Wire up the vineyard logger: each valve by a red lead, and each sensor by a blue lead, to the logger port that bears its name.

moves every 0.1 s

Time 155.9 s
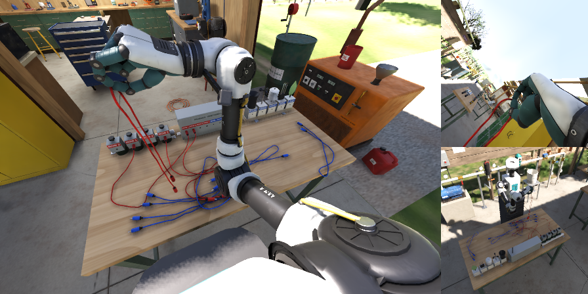C549 R452530314413545480469418451000t518539607i519552608m507545563r490543556l478541551e511601310 E478548

hold
hold
hold
hold
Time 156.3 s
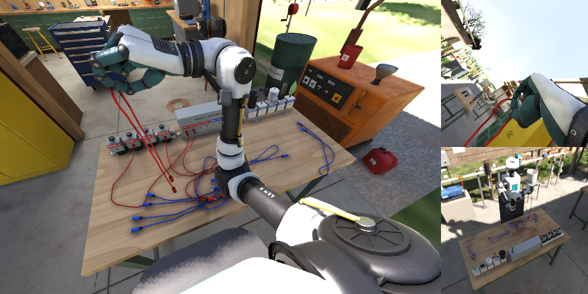C549 R452530314413545480469418451000t518539607i519552608m507545563r490543556l478541551e511601310 E478548

hold
hold
hold
hold
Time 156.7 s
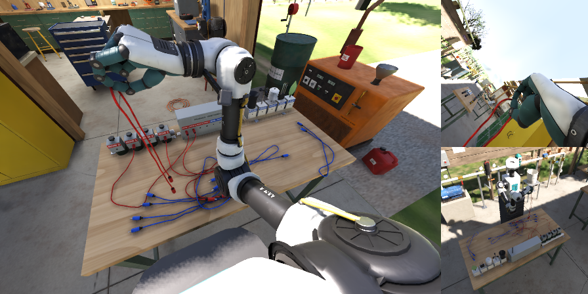C549 R452530314413545480469418451000t518539607i519552608m507545563r490543556l478541551e511601310 E478548

hold
hold
hold
hold
